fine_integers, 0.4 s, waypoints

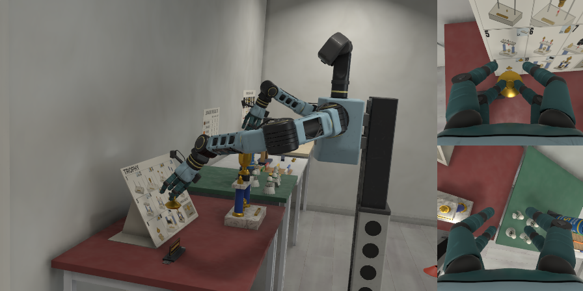R 455 -344 364, 41 -11 -91, 33 -91 26, 48, tips 19 -32 131, 19 32 131, -19 33 131, -19 -33 131. L 590 309 191, 59 -7 -81, -12 -99 0, 38, tips 19 27 131, 19 -27 131, -19 -13 133, -19 13 133. Base. Camera 57 1757 587, 25 -96 -14, -96 -26 6
45490,-34433,36439,28400,5648,5749,4841,1863,-3238,13091,1857,3224,13093,-1857,3329,13138,-1857,-3310,13126,58978,30928,19076,29507,-1802,9618,3814,1878,2721,13120,1857,-2713,13106,-1857,-1339,13272,-1857,1327,13261,0,0,0

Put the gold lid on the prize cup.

45484,-34432,36448,28400,5651,5743,4867,1863,-3256,13093,1857,3249,13094,-1857,3297,13134,-1857,-3277,13123,55993,21591,25281,28767,-4253,9169,3844,1878,2741,13124,1857,-2746,13111,-1857,154,12677,-1857,-149,12660,-15,-19,-2
